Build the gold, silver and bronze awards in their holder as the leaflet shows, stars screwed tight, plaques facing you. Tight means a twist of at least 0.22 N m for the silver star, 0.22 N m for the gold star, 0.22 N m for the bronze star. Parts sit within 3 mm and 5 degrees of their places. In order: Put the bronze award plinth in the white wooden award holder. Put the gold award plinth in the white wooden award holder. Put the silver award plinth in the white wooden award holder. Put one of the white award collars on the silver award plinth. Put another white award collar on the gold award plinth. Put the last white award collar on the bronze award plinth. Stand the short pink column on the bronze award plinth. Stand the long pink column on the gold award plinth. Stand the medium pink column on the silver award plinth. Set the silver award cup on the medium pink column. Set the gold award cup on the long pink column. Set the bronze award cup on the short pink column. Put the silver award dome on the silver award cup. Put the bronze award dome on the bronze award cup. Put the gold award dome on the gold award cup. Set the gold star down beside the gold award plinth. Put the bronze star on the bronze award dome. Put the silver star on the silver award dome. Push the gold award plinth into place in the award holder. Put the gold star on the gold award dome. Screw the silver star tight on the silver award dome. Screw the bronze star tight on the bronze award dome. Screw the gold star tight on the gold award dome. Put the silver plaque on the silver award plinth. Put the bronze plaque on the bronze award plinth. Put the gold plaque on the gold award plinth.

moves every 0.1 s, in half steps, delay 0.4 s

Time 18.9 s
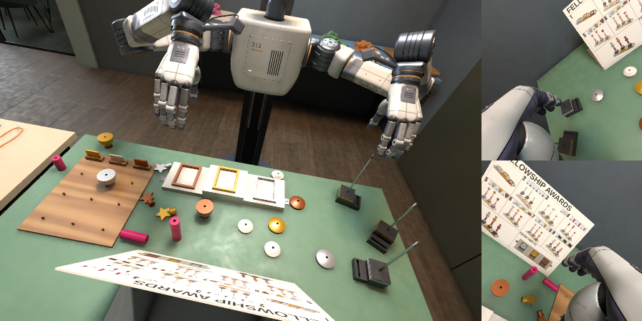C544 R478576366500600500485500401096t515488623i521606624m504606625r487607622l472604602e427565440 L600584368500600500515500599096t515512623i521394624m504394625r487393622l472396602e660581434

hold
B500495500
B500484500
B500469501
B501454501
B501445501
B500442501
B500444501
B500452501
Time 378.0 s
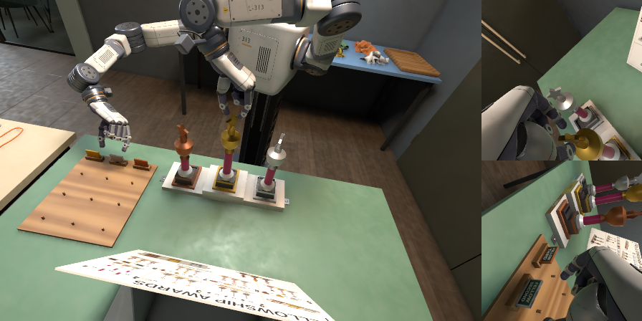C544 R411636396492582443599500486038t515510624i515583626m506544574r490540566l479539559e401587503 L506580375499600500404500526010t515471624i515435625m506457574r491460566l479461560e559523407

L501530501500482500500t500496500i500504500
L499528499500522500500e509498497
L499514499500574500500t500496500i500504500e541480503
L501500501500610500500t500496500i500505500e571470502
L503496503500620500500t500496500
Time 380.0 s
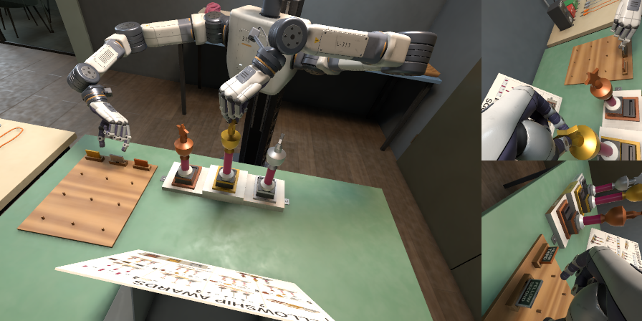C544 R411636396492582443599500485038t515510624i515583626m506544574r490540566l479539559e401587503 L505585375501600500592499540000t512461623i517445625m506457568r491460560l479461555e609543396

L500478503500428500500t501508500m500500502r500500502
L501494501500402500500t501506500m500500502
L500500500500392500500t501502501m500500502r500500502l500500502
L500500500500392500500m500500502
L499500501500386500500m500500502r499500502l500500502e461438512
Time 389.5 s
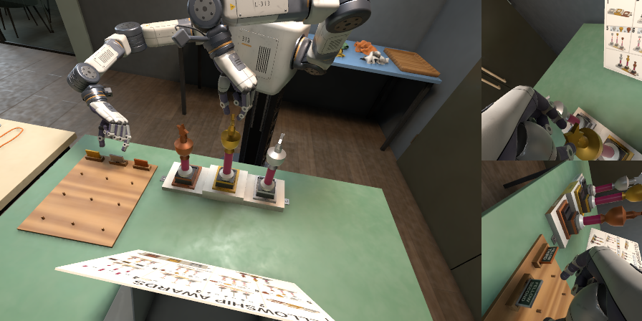C544 R411636396492582443599500485038t515510624i515583626m506544574r490540566l479539559e401587503 L505580375499600500409499542011t515471624i515435625m506457574r491460566l479461559e561522407

L501498501500620500500
L500498500500622500500
L500500500500622500500
L500500500499622501500t499497499i500504499
L500500500500620503500t500491498i502509498m500500498r499500497l500500498
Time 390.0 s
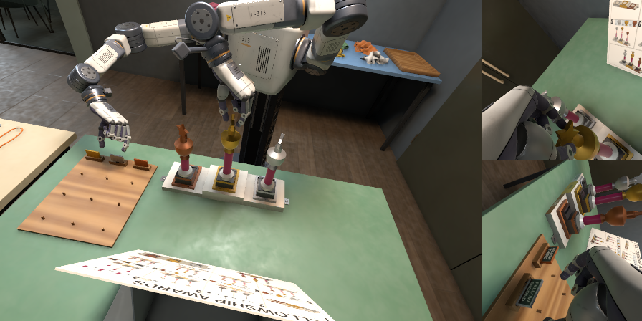C544 R411636396492582443599500486038t515510624i515583626m506544574r490540566l479539559e401587503 L506585375500600500417500555011t515471624i515435625m506457574r491460566l479461559e564522406

L500500500501622501500t500486496i502514496m500500497e614550481
L500500500500622500500t500484495i503516495m500500497r500500497l501500497
L500500500499616501500t498487496i502514496m500500497r500500497
L500500500500612503500t497491498i502511497m500500497l501500498
L500500500501602501500t496492498i501510497m500500497r500500497l500500498e546558487
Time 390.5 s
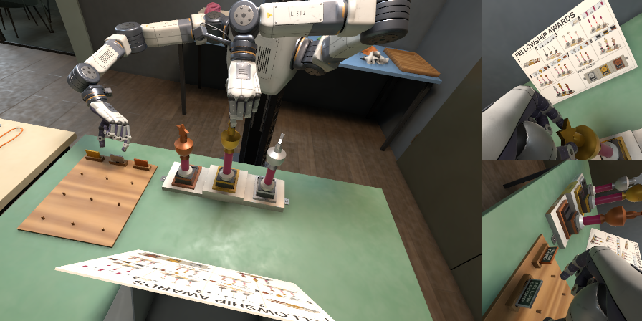C544 R411636396492582443599500486038t515510624i515583626m506544574r490540566l479539559e401587503 L505585375500600500502500600010t517471624i515435625m506457574r490460566l479461559e589526401

L500500500501592501500t495494499i501509498m500500497r500500497l500500498
L499500501500578500500t493496499i501507498m500500497l500500498
L499500501500564500500t492498500i501506499m500500497r500499498l500499498
L499500501500550500500t491499500i501505499m500499498l500499499
L499502501501538501500t491500500i501504499m500499501r500498500l500499501
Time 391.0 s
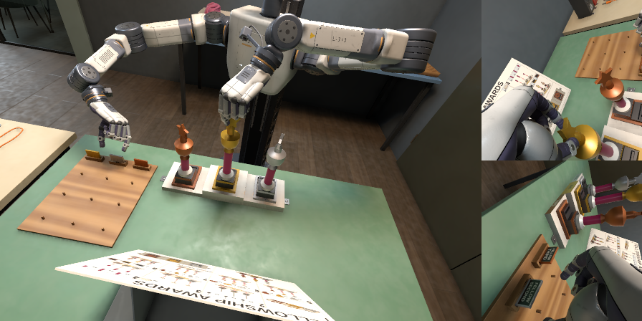C544 R411636396492582443599500485038t515510624i515583626m506544574r490540566l479539559e401587503 L506585375500600500582500557007t522467624i515435625m506457569r490460561l479460555e608540397

L500502503500526500500t490501500i501503499m500500503r500499502l500500502
Lm500500504r500500503l500501503
Lm500500504r500501503
Lm500500503
Lt489499500i501506499m500500501
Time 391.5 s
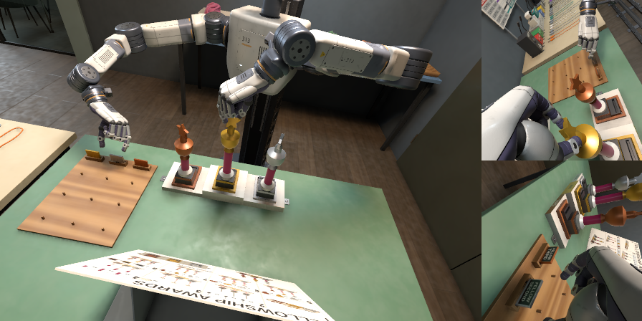C544 R411636396492582443599500485038t515510624i515583626m506544574r490540566l479539559e401587503 L505584375500600500599500512008t526468624i515434626m506456565r490459558l479459553e608548394

R500504500 L499502501500494500500t489498500m500500499r500500499l501500499e504490504
R500514500 L499502501500466500500m500500498
R500528500 L500502503500436500500t489499500i501505499l500499499
R499540501e503512497 L501502501500412500500t490500500i501503500
R499544501e503512497 L500498500500406500500m500500501l500500501
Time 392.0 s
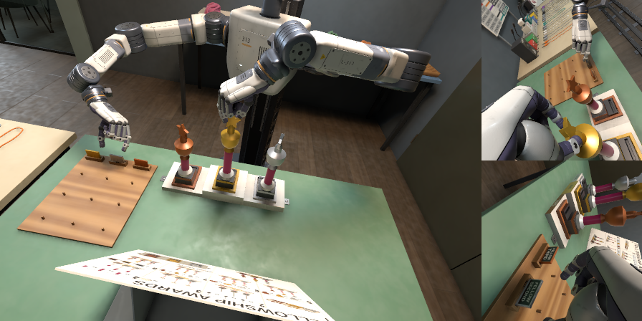C544 R411636396492582443599500485038t515510624i515583626m506544574r490540566l479539559e401587503 L506584375500600500600500507008t527468624i515434625m506456570r490459562l478460556e608549394

R499540501 L497484500500430500500t496500500i500502500m500500502r500500501
R500532500t500505500i500496500 L497470500499466501500r500500502l501501502
R500520500 L500462500t499503500i499499500m500500505r500500505l500501504
R500512500t500505500i500496500 L504464499l500501503
R500506500t500504500i500495500 L501474499m500500502r499500502l500500502
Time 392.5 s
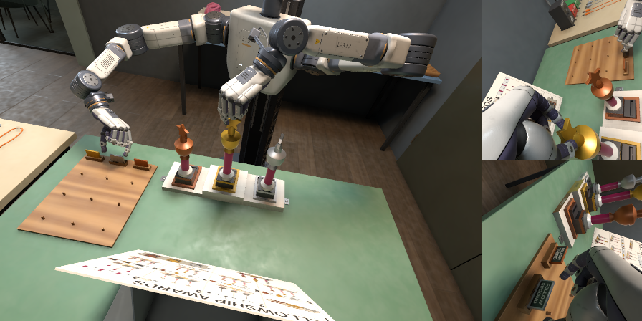C544 R411643396492582443599500485038t515510624i515583626m506544574r490540566l479539559e401589502 L506585375500600501583499556008t517469624i515436626m506456568r490459561l478460555e608540397

Rt500504500i500495500 Lm500500501r500500501
Ri500494500
Rt500504500i500499500
Rt500502499i501496499
Rt500507499i501491498m500500498r500500498l500500499
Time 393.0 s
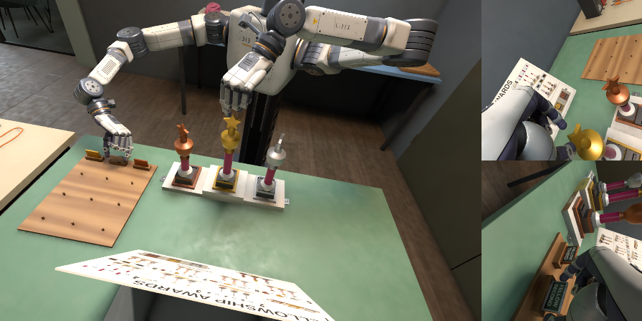C544 R411648396492582443599500486030t515516624i515578626m506544574r490540566l479539559e402592502 L506577375500600500574500567010t515471624i515435626m506457573r490459566l479461559e607535399

Rt501511498i502486497m500500497r500500497l500500497
Rt501513498i501486498m500500497
Rm500500497r500500497l501500497
R500498500m500500497r500500497
R500482500m500500497l501501498
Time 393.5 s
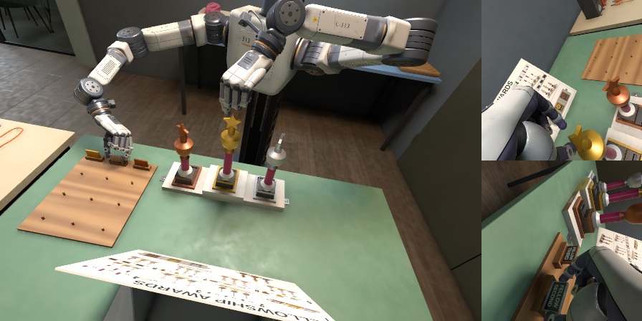C544 R411648396492582443599500486026t515518624i515575625m506544573r490540565l479539559e402592502 L505577375500600500574500567010t515471624i515435626m507457574r491460566l479461559e607535399

R504464502m500500497r500500497l500500498
R531458509
R566464520m500500497r499500497l500500498
R598476528e489480532
R611486533e491478531
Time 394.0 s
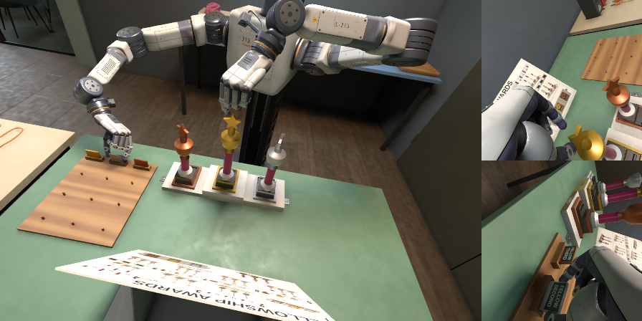C544 R411646396492582443599500485026t515518624i515574625m506544568r491540561l479540555e402591502 L505577375500600500574500567010t515471624i515435626m507457574r491460566l479461559e607535399

R618494534m500501498r500501499l500501499e494484520
R621496535e495484513
R619496530e497482500
R621492526r500502499l500501499
R622494522
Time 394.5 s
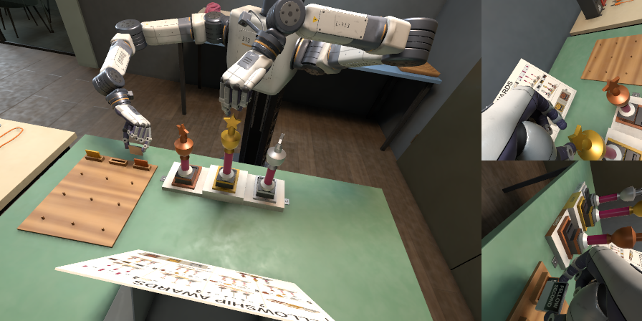C544 R430640401491582443599500485026t515518624i515574625m506544565r490540558l479540552e400587508 L505577375500600500574500567010t515471624i515435626m507457574r491460566l479461559e607535399

R621494518
R621494512
R623494508
R624496504
R623494496
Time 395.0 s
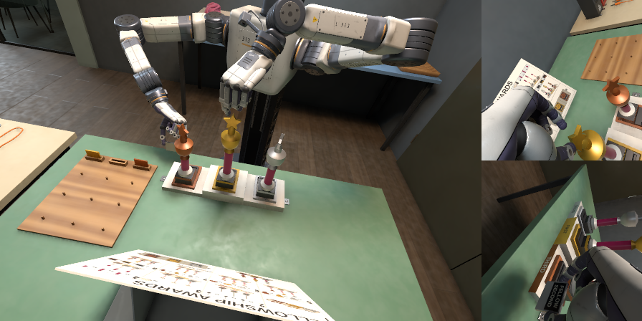C544 R459638408491582443599500485026t515518624i515574625m506545563r490542556l478542551e399582507 L505577375500600500574500567010t515471624i515435626m507457574r491460566l479461559e607535399

R623494488
R621494479e557528403
R620494472e568526400
R618494465e575520402
R617494461
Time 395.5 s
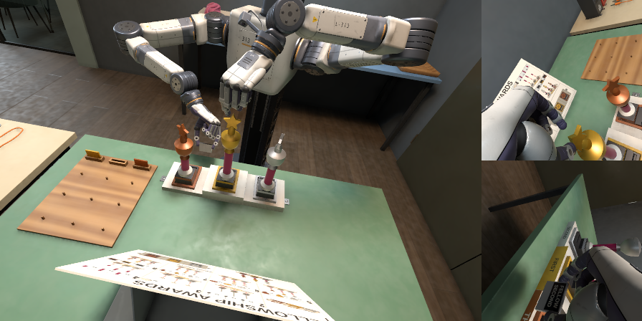C544 R489637408492582443599500486026t515518624i515574625m506545563r490542556l478542551e405583490 L505577375500600500574500567010t515471624i515435626m507457574r491460566l479461559e607535399

R617494458
R613494457
R610494454
R596500445
R575506434
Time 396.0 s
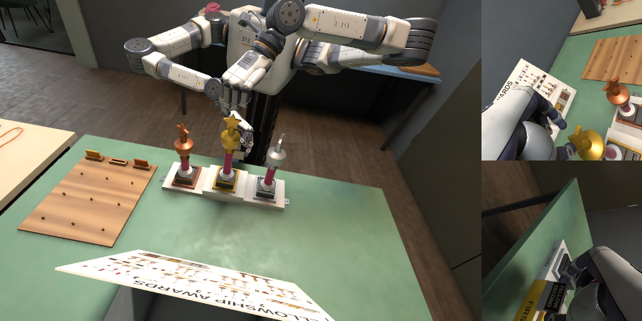C544 R517636400492582444599500485026t515518624i515574625m506545563r490542556l478542551e421589466 L505577375500600500574500567010t515471624i515435626m507457574r491460566l479461559e607535399

R540510437
R513510449
R495508472
R495504489
hold
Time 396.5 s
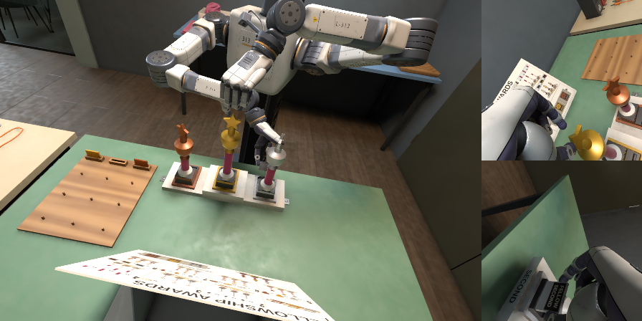C544 R540636387492582444599500485026t515518624i515574625m506545563r490542556l478542551e444592450 L506577375500600500574500567010t515471624i515435626m507457574r491460566l479461559e607535399

hold
R501504499
R503508500
R503512500
R500514500501500499500
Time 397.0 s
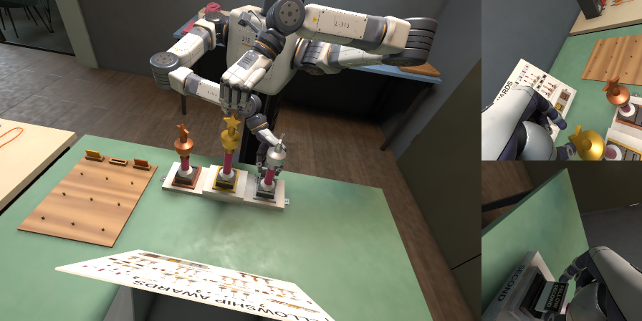C544 R541637382492582443599500485026t515518624i515574625m506545563r490542556l478542551e448592448 L505577375500600500574500567010t515471624i515435626m507457574r491460566l479461559e607535399

R500516500
R500518500
R500516500
R500512500
R500506500
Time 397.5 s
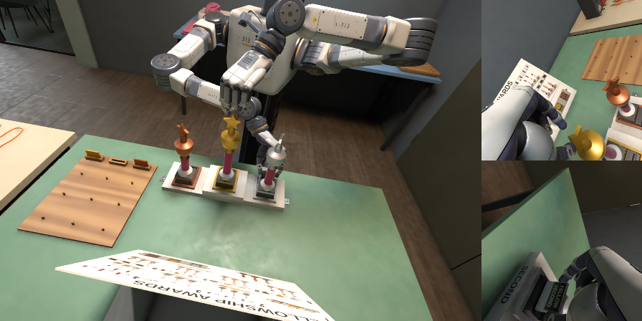C544 R541639382492582444599499485026t515518624i515574625m506545563r490542556l478542551e448593448 L505577375500600500574500567010t515471624i515435626m507457574r491460566l479461559e607535399

hold
hold
Rt500510499i502490499
Rt500503500i501497500
Rt500499500i500501500
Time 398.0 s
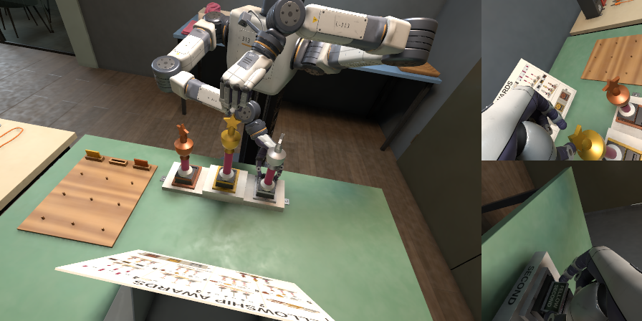C544 R541642382492582444599499485026t515518624i515574625m506545563r490542556l478542551e448595448 L505577375500600500574500567010t515471624i515435626m507457574r491460566l479461559e607535399

Rt500497500i499503500
Rt500495500i499505500
Rt500492500i500509500m500499505r500500503l501498502
Rt500495500i500506500m500500506r500499504l501498505
Rm500500506r500498507l500499504
R500498503m500500506l500499503
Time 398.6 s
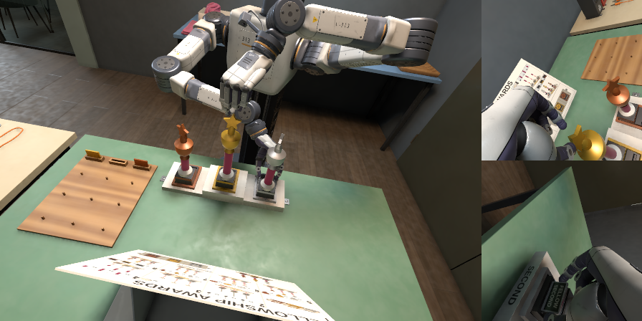C544 R541642382492582444599499485029t515516624i515576626m506545563r490542556l478542551e448595448 L505577375500600500574500567010t515471624i515435626m507457574r491460566l479461559e607535399

R501486510m500499505r500499505
R501472524r500500502l500500502e489480500
R494464549r500500502l500500502
R482466569
R447476558l500500502
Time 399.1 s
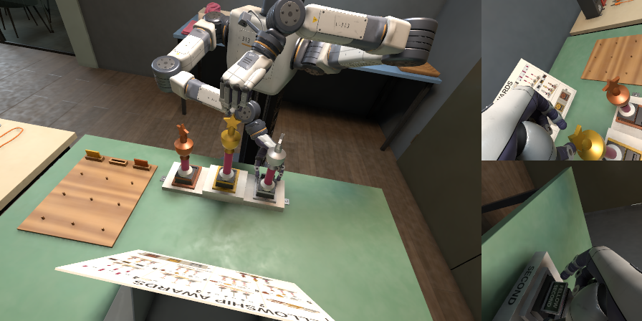C544 R541642382492582444599499485039t515510624i515584626m506544570r490540563l478540556e448595448 L505577375500600500574500567010t515471624i515435626m507457574r491460566l479461559e607535399

R409488531l501500502
R384498511
R380500504
R381500502
R381500502
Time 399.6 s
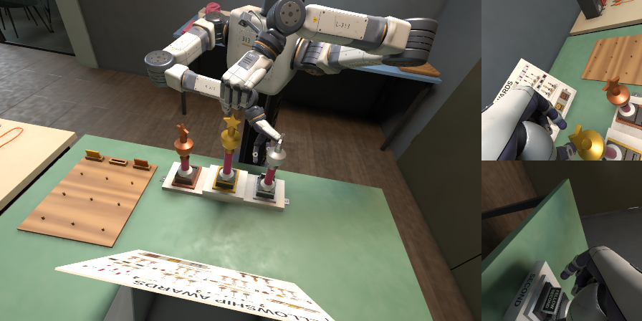C544 R537635393492582443599499486038t515510624i515584626m506543574r490540566l478539558e440592452 L506577375500600500574500567010t515471624i515435626m507457574r491460566l479461559e607535399

R381500502
R381500502e440468570
R378500502
R381500502 L499502501t500506500i500494499
R381500502 L490510512496504498500t500518500i500482499e490492501
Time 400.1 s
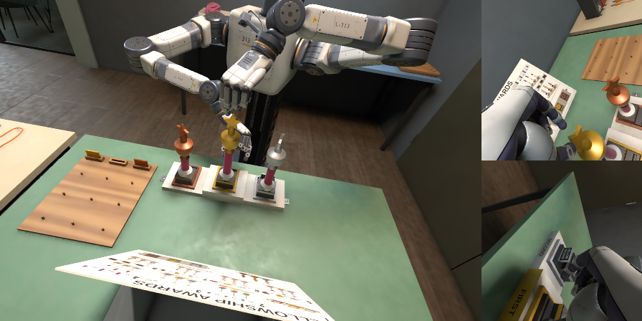C544 R509635395492582444599499486038t515510624i515584626m506543574r490540566l479539560e420587468 L505577375500600500574500567010t515471624i515435626m507457574r491460566l479461559e607535399

R381500502 L475524526494510497500t500517500i500482500e480490499
R380500504499500501500 L453540544487518495500
R382500504 L436556558485524495500
R380500504 L425566566480528494500
R381500502e486508546 L420568564480528494500e414494488
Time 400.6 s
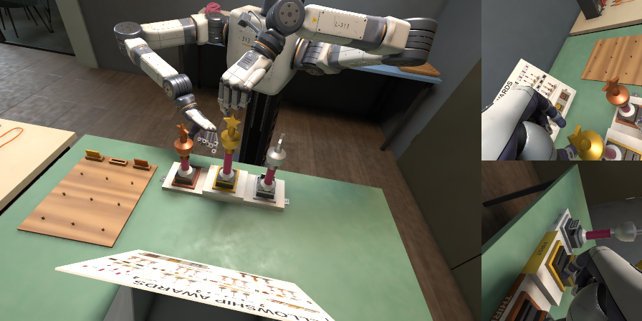C544 R480635396492582444599499485038t515510624i515584626m506543574r490540566l479539560e407582485 L505578376500600499574500567020t515478624i515429625m507457574r491460566l479461559e606535399

R380500501e489506541 L416572563478530494500e403496490
R381498502e492506532 L413572557478532494500e397502493
R381500502e495508524 L412574550478532494500e393514494
R381500502e497508517 L408574543479532495500e393522497
R381500502e498506510 L406576534478532494500e391530501
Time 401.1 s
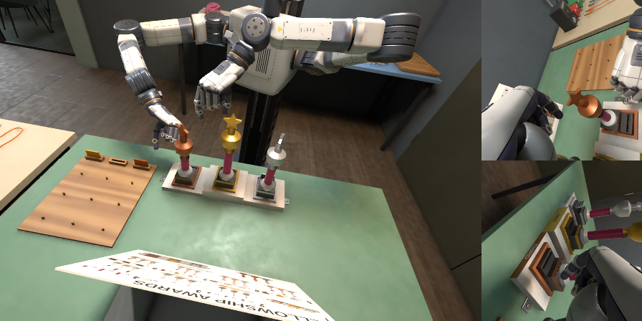C544 R451635397492582443599500485038t515510624i515584626m506543574r490540566l479539560e401584500 L490591388503599486586504551038t515489624i515417625m507457574r491460566l479461559e592533397

R381500502e501506501 L405576521478532494500e395538505
R378500502e503504492 L402574507478532494500e398546508
R381500502e505502482 L403572493479530495500e408548513
R390500502499498501500e506500475 L402570480479530495500e415558515
R400500501 L403570473479530495500e423580509
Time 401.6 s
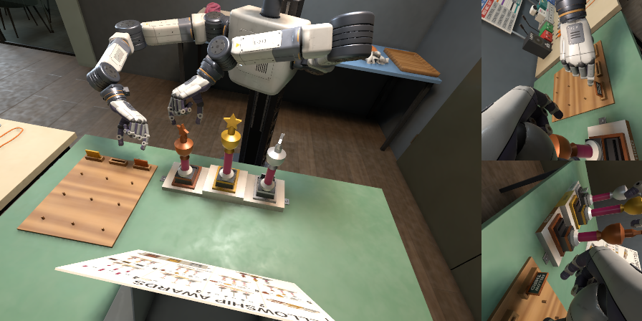C544 R423635398492582443599499486038t515510624i515584626m506543574r490540566l479539560e400586506 L469608399503594467596506526038t515490624i515417625m507457574r491460566l479461559e566536396

R429508501 L408566469480528497500e433588508
R459514500 L416560472482526498500e445590508
R484512501 L440548477486518500500e467584503
R494504500501502501500 L465538486492510500500e483570500
R500500500 L489522491e494544497
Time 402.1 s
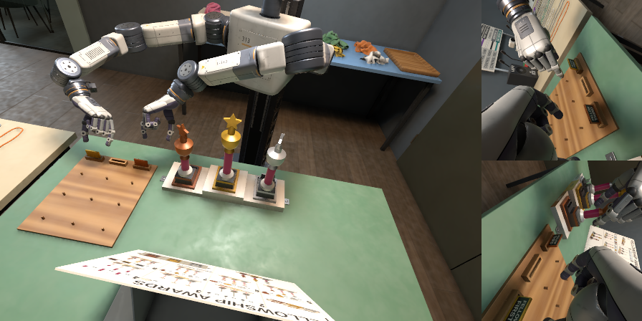C544 R395634399493581442599499487038t515510624i515584626m506543574r490540566l479539560e401587502 L445625397497587451600503499038t515490624i515417625m507457574r491460566l479461559e543550399

Le500518497
hold
L500500497500500500500
L499500499
hold
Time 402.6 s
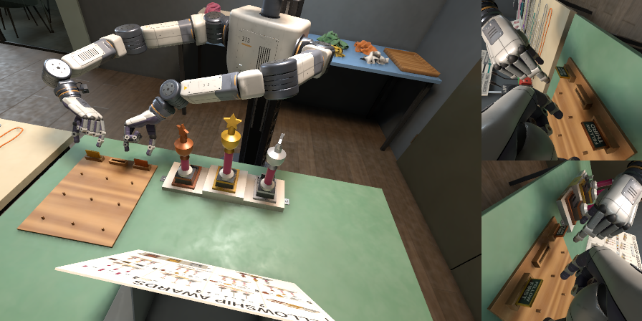C544 R390636399492582443599500486038t515510624i515584626m506543574r490540566l479539560e402587499 L432636393492582444599500486038t515490624i515417625m507457574r491460566l479461559e535567400

hold
L501512499
L501524499e504530496
L501540499e503552494
L501546499e507560496
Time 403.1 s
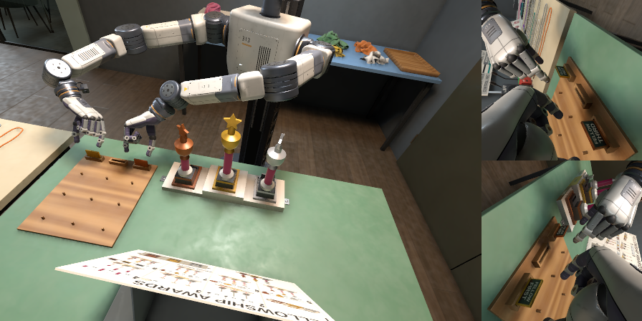C544 R390636399492582443599500486038t515510624i515584626m506543574r490540566l479539560e402587499 L432637393492582444599500486038t515490624i515417625m507457574r491460566l479461559e535567400

L501542499e509556497
L500530500t500494500i500505500e503544500
L500520500
L500512500t500494500i500505500
Lt500496500i500505500
